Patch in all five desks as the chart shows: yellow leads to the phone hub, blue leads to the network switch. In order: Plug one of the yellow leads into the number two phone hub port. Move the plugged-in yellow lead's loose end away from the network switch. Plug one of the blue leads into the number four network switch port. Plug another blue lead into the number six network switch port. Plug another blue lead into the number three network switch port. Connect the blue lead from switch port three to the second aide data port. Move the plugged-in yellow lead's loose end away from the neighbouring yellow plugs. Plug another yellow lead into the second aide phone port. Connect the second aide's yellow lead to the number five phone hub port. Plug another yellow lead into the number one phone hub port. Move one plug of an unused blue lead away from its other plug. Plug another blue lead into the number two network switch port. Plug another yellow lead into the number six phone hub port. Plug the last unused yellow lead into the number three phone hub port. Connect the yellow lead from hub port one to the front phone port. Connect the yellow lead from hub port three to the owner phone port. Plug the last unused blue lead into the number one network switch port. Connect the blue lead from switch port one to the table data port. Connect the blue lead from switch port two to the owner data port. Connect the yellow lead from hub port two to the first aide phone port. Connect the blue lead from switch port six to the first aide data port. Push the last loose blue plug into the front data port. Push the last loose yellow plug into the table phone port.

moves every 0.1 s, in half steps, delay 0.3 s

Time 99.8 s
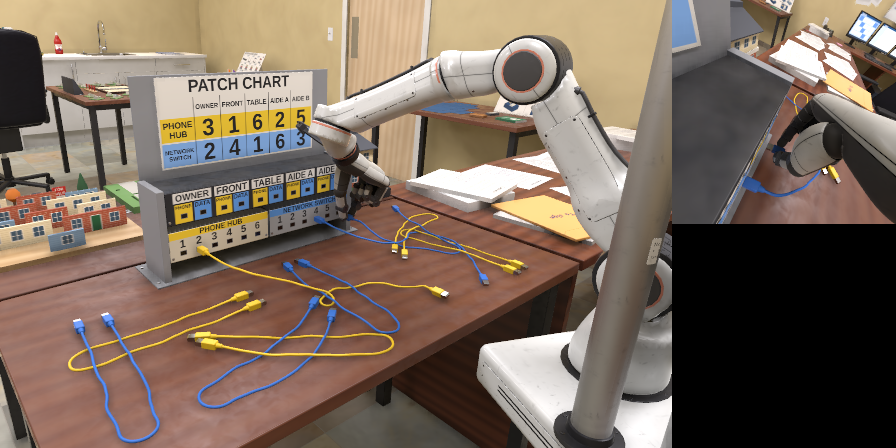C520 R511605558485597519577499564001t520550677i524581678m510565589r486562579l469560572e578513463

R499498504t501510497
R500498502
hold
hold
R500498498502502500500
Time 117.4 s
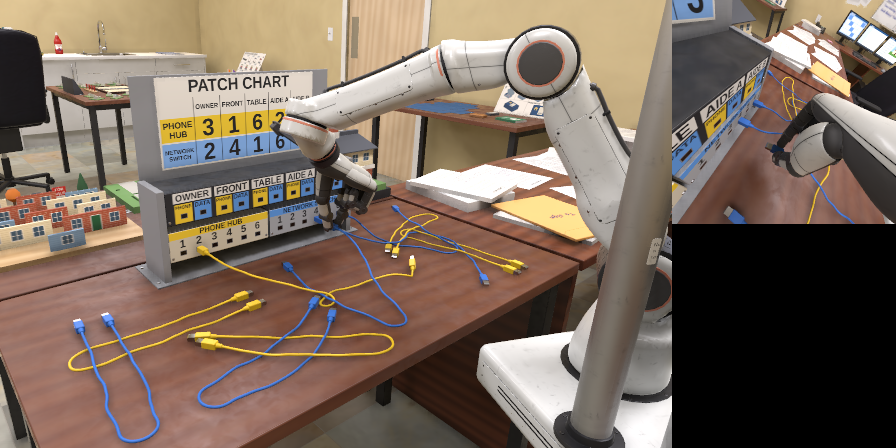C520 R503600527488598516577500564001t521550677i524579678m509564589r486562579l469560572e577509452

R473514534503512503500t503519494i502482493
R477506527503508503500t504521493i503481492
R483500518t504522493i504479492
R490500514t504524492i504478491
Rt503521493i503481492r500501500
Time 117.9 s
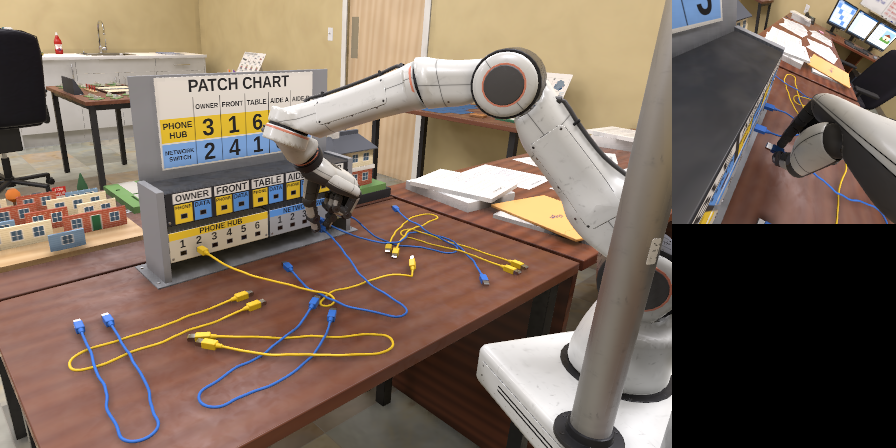C520 R494605536487597520584500554001t521549677i523579678m509564589r486561579l469560572e566519459

Rt502513496i501488495
R502496499t502510497i501491497
hold
hold
hold
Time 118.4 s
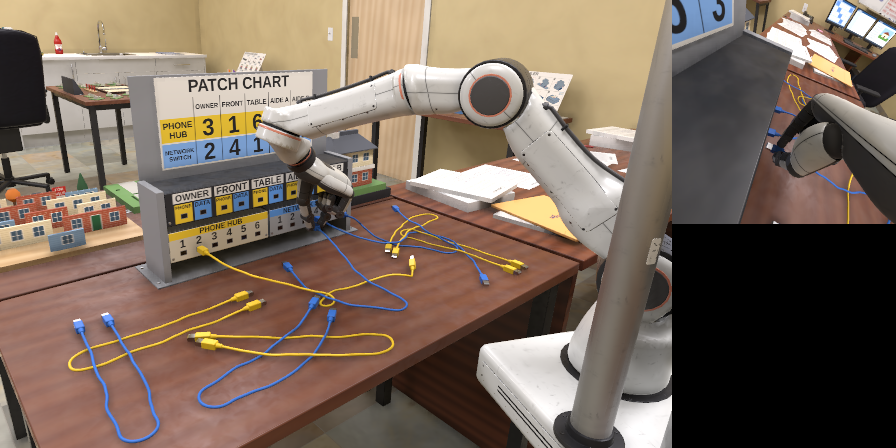C520 R492605539487597520585501553001t521550677i523580678m509565589r486562579l469560572e565520460

R497498505500490500500
R491498512500484500500
R493498511500488502500t502511497i502488496
R496498507t502510498i502489497
R497496505
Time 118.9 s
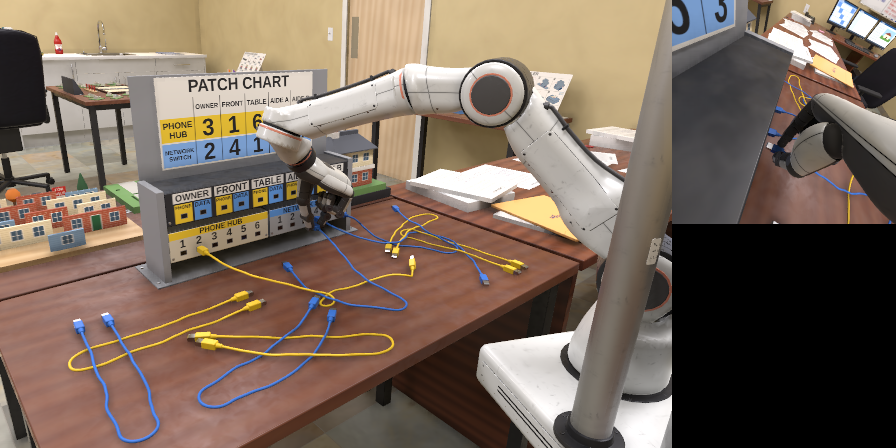C520 R491605540486597520582501557002t521550676i523580678m509565589r486562579l469560572e566520460

R497496503t502510497
R500498502
hold
R500498500
hold
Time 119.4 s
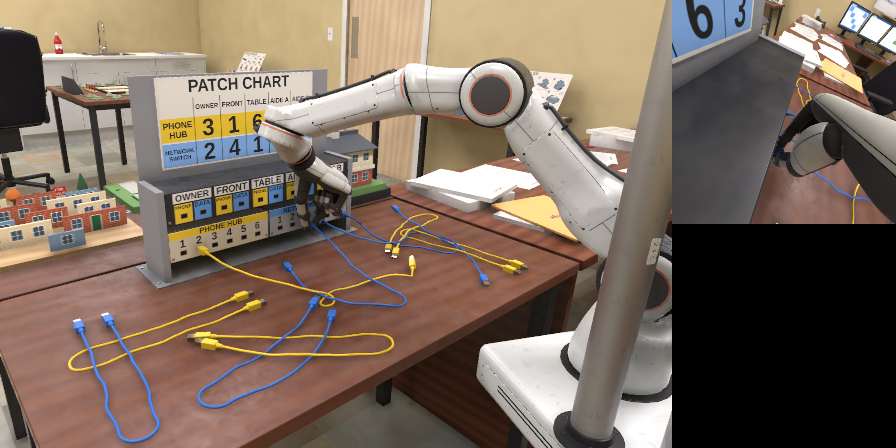C520 R489605542484597519580502560002t521549677i523580678m509565589r486562579l469560572e565520460

R502498500t502512497i502489496
Rt502514496i502487495
Rt502518494i502482493
R500498502500504500500t503525492i503476490
R497498503500508500500t504524492i504478491
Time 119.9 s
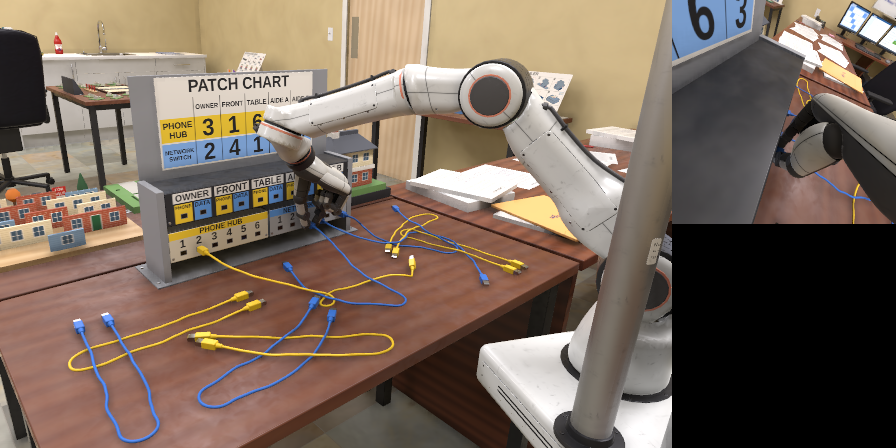C520 R489605542484597519580501560002t520549677i524579678m509565589r486562579l469560572e565520461

R495498505502508500500t504519494i503481493
R495498505t505522493i504478491
R498500501507502506500t505525492i504476490
R503500497512502511500t506528490i505473488
R503500495515500514500t506529489i505471487
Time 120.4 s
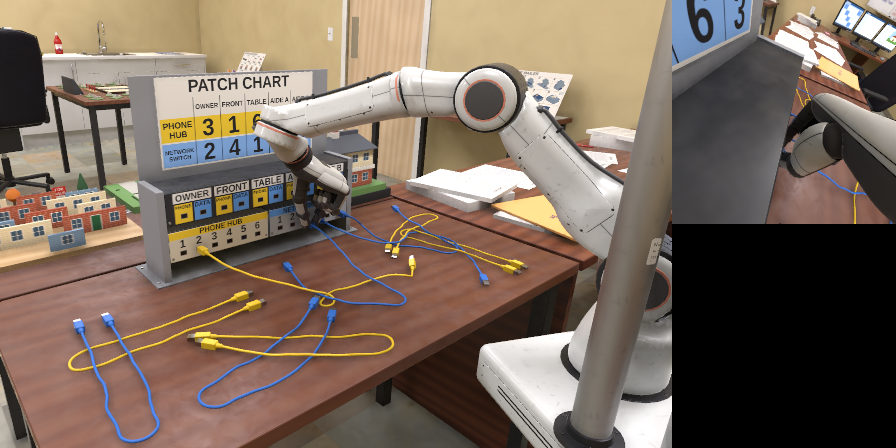C520 R489605543485597520583501556001t519550676i523579678m509565589r486562579l469560572e563523462

R503500497515500514500
R500500498510500509500t506528490
hold
hold
R500498500t504521493i501478491
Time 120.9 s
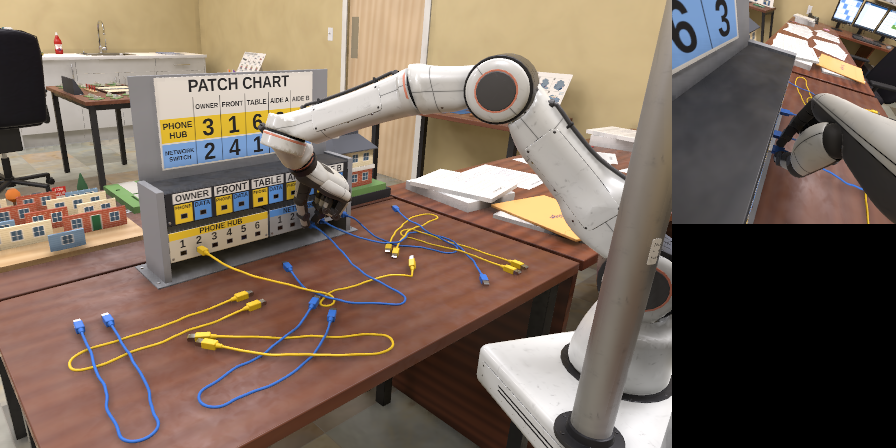C520 R489606543477592531584503555000t519551676i526580678m509565589r486562579l469560572e567518458

R502498499t502507498i500492497
Rt500499500i500501500
R502498499500498500500t500499500i501501500
R505500495500496500500t500499500i501502500
R511504490500492498500t500498500i500502500
R514506487500492498500t500495500i499507500m500499503r500499502l500499502
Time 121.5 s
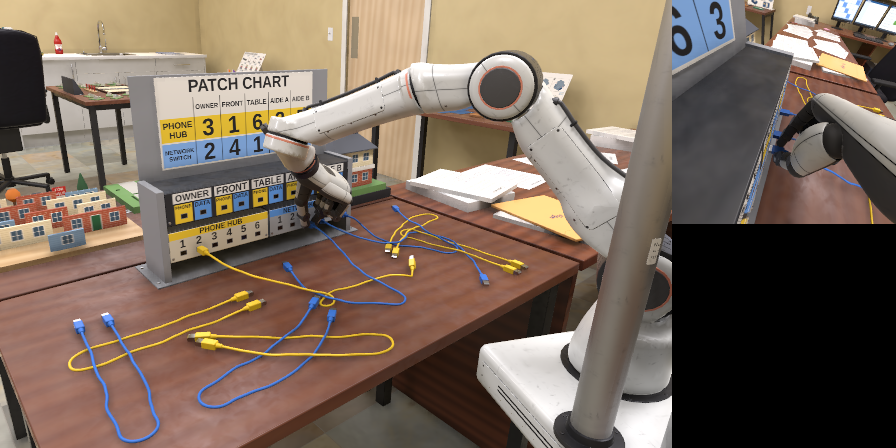C520 R489605543476592531583503556003t519549676i526581678m509565589r486562579l469560572e568517458

R514504487502492499500t501495500i497509500m500499508r500500505
R513502491502490500500i496510501m500499508r500498506l500498506
R513502491500492500500t502500500i496508500m500500509r500497510l501497508
R510502494500496498500t501501500i496506501m499502505l501498505
Rm499500503r500500504
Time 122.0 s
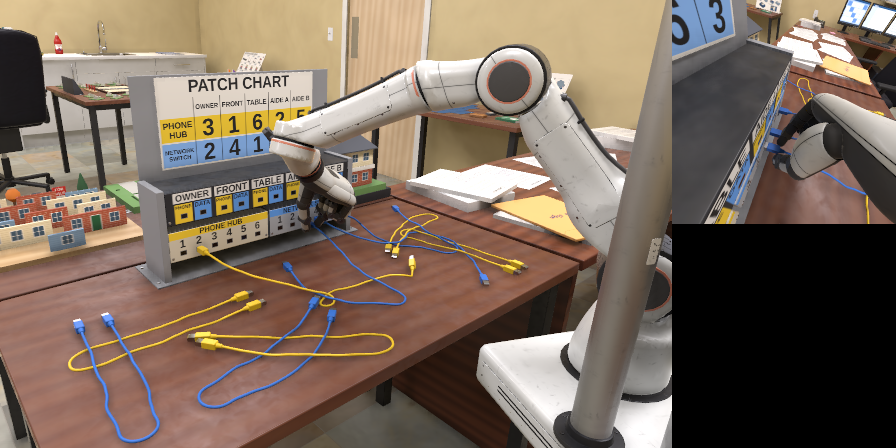C520 R491607540475592530578501562010t520543677i524586677m509563596r486561584l468559575e572513455

Rm499500503r500500503l501500502
Ri498504501
Rt500503500i499501501m500498505r500499503l501499504
Rt500505500i500497500
Ri500495500r500499501
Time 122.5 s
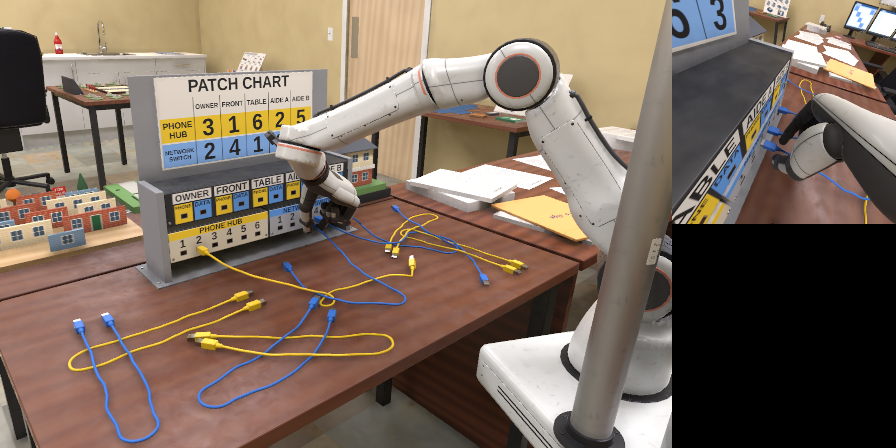C520 R492607539475592530577500564010t521544677i522589678m509563602r486558592l470556582e572513455

Rt500504500i501494500
Rt500504500
Rt500504500i501495500
Rt500504500i500495500
Rt500502500i500495500
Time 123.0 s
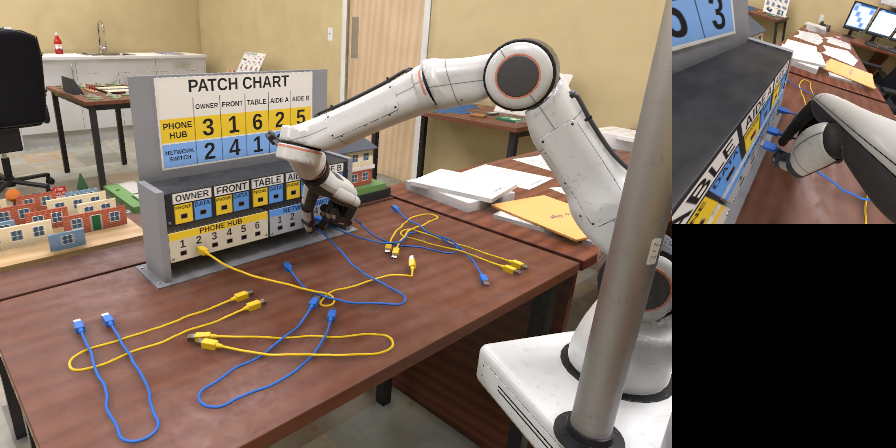C520 R492607540475592530577500564001t521550677i523583678m509561606r486557594l470555584e572513455

Rt500499500i500494500
Rt501506498i501494498m500500499
Rt502517495i503485494m500500496r500500496l500501497
Rt502522493i503480492m500499495l501501496
Rt502521493i504480492m500500495r500500496
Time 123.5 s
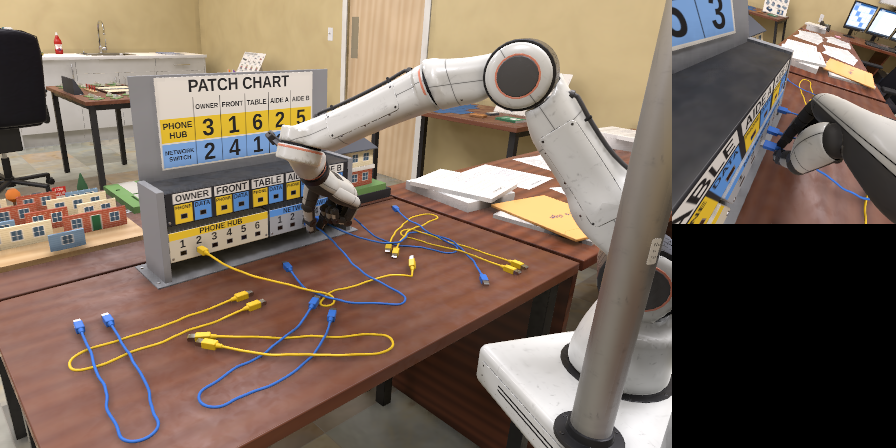C520 R492607540475592530577500564000t521552677i523578679m509561606r486557594l470555584e572513455

R502496500t502521493i504478492m500500495r500500496l501501496
R501496502i504478491m500500495r500500496
R497496503t503524491i504475489m500500496r500500496l500501497
R495496505t503528489i505471487m500500496r500501496l500501497
R492494506t504532487i504467485m500500496r499501496l500501497
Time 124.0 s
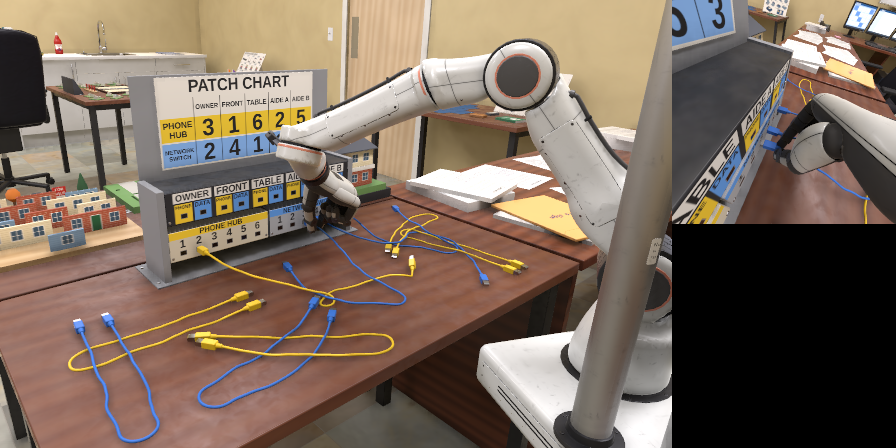C520 R492607540475592530577500563000t521555676i524577679m509561598r486557588l470557578e572513455

R487492509t503535484i501463481m500500496r499501496l500501497
R488496507t506538482i507460479m500501496r499501496l500501497
R487496509t507539481i508458478
R484494513m500502498r500502498l500501498
R482492514t508538482m500502498
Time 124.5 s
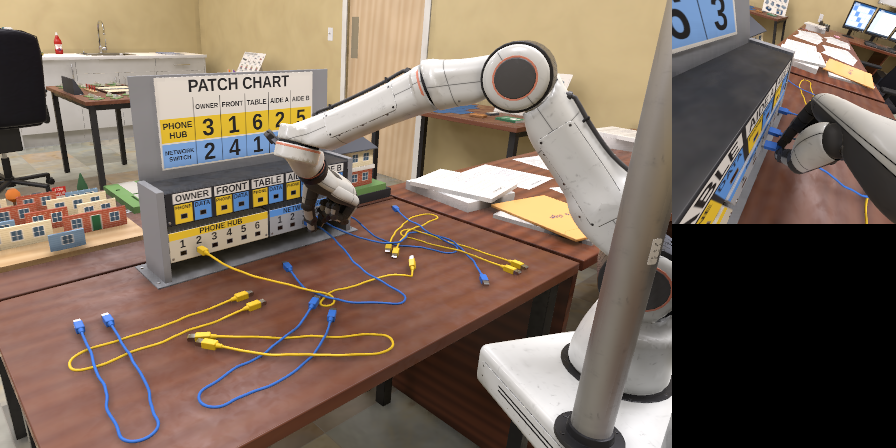C520 R492607540476592530578500563000t519557676i523578679m509561592r486558582l469559574e571514456

hold
Rr500502499
hold
hold
R499496506t507533485i507462481m500499501r499500501l501499501
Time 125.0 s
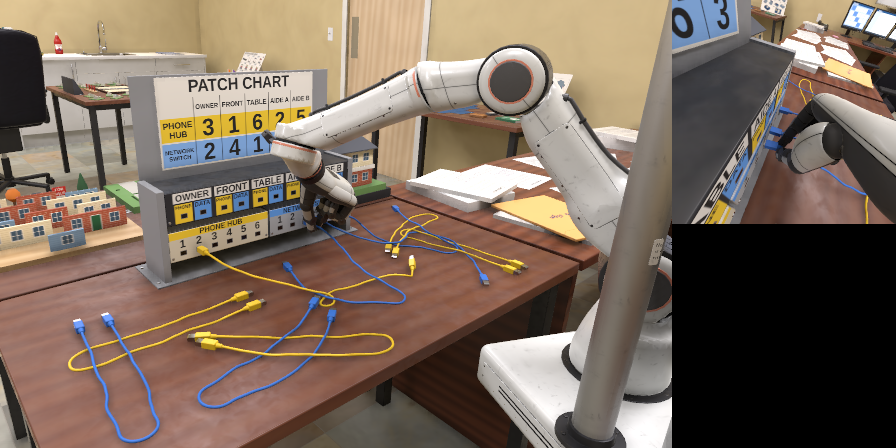C520 R490607541476593530578500562000t518558675i523578679m509564589r486560580l469560572e570515456

R506496501t505512495i503484492m500498506r500497504l501498505
R506494501t503487501i499510499m500498512r500499507l501497509
R502490500t502478502i498519500m500498513r500498508l501498507
R498476500t502477501i498522500l500499504
R500464494t500485501i498514501m500499505r500500503l500500502
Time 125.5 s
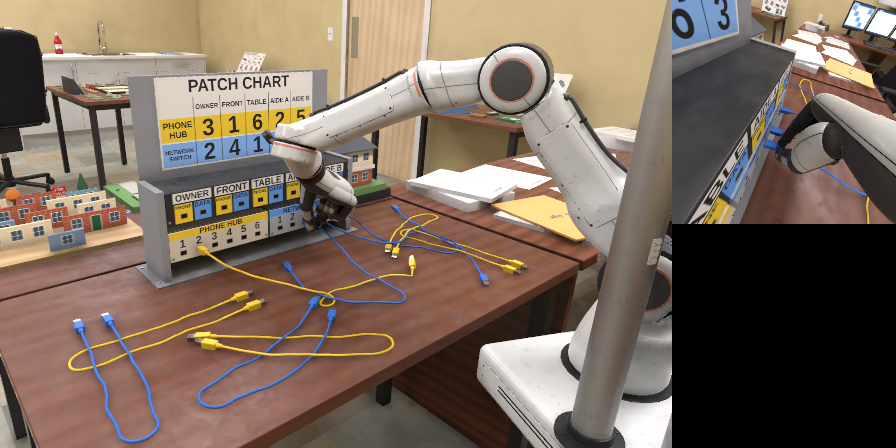C520 R491607541476592530578500563000t520555675i523578677m509562595r486559584l469557576e571514456

R518454478497504497500t500496500i499510501m500500502r500500503l500500502
R529454451493508496500t500501500i500502501r500500503l501500502
R505472423489514493500t500502500i500499500r500500503l501500502
R468498404486520488500i500498500r500499502
R436522400485522486500i500498500r500499502l500499502
